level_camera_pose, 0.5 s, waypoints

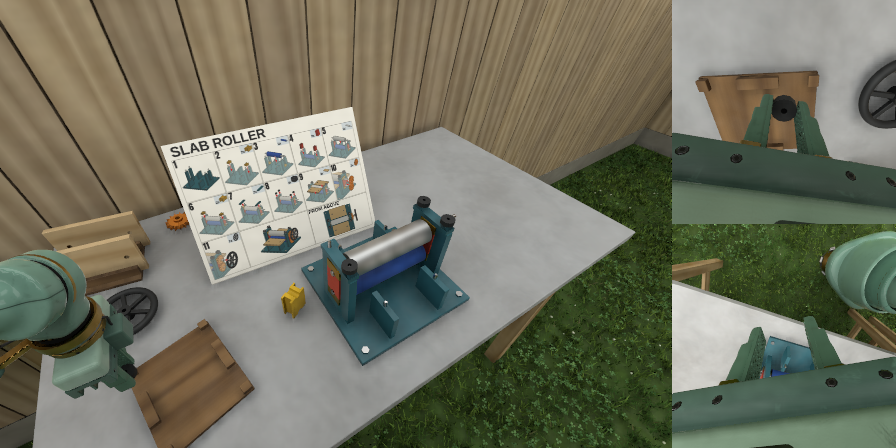R 391 259 208, 0 100 0, -45 0 -89, 44. L -318 480 187, 1 100 1, -46 0 89, 25. Base. Head -6 43. Camera 563, 0 68 73, 100 0 0
R598565302500600500455500411044 L421620297501600501454500589025 B500500500 E500500

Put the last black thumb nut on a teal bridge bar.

R598565302499600500455500411044 L458603331501600501427500569019
